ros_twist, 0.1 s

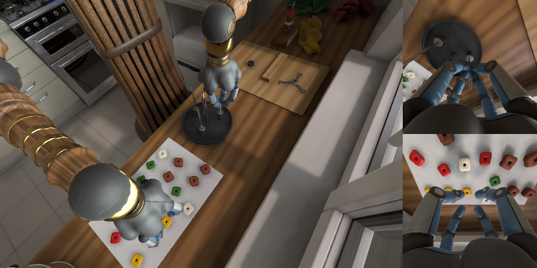R 735 -385 94, 0 0 -100, 56 83 0, 41, tips 0 -30 179, 30 0 179, 0 30 179, -30 0 179. L 579 8 113, 0 0 -100, -30 96 0, 0, tips 0 10 178, 10 0 179, 0 -8 179, -9 0 179. Camera 904 -294 637, -44 26 -86, 66 74 -11

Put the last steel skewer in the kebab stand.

right_twist: {linear: {x: -0.023, y: 0.111, z: -0.002}, angular: {x: 0.00, y: 0.00, z: 0.00}}
right_gripper: {position: 0.041}
right_thumb: {thumb_x: 0.000, thumb_y: 0.000, thumb_z: 0.000}
right_index: {index_x: 0.000, index_y: 0.000, index_z: 0.000}
right_middle: {middle_x: 0.000, middle_y: 0.000, middle_z: 0.000}
right_ring: {ring_x: 0.000, ring_y: 0.000, ring_z: 0.000}
left_twist: {linear: {x: 0.003, y: 0.000, z: -0.011}, angular: {x: 0.00, y: 0.00, z: 0.00}}
left_gripper: {position: 0.000}
left_thumb: {thumb_x: 0.000, thumb_y: 0.067, thumb_z: 0.048}
left_index: {index_x: 0.085, index_y: 0.001, index_z: 0.054}
left_middle: {middle_x: 0.000, middle_y: -0.083, middle_z: 0.054}
left_ring: {ring_x: -0.092, ring_y: 0.000, ring_z: 0.064}
